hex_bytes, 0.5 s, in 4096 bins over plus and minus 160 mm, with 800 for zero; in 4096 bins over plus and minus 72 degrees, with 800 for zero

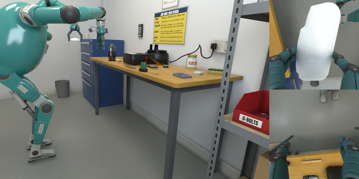R -235 41 1273, 1 100 0, -42 0 91, 126, tips 0 -75 145, 12 74 146, -12 74 146. L -579 -11 1770, -3 100 1, -91 -2 -42, 91, tips 0 57 146, 12 -50 147, -12 -54 147. Base. Camera 936, 1 26 97, 100 -3 0

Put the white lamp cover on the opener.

8008008008008008000008008008008008008008008008008018018068008008006448008008008008008008008008008DD698802
